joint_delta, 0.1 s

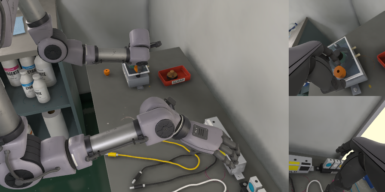R joints -7 3 105 158 50 -141, 494 -220 184, 30 -2 -95, 84 -47 27, 96, tips 15 -12 123, 26 105 124, 5 106 125, -16 106 122, -40 102 103. L joints 6 -2 71 -38 -84 106, 410 363 98, 2 -1 -100, 15 -99 1, 23, tips 15 -20 124, 23 -72 126, 5 -44 74, -11 -40 66, -27 -38 60. Torso joints 761. Base. Camera 207 -662 838, 16 73 -66, 97 -26 -5

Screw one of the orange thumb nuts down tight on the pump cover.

R500500500501500500500 L592508394579363716501t500500500i500500500m500500500r500500499l500500500
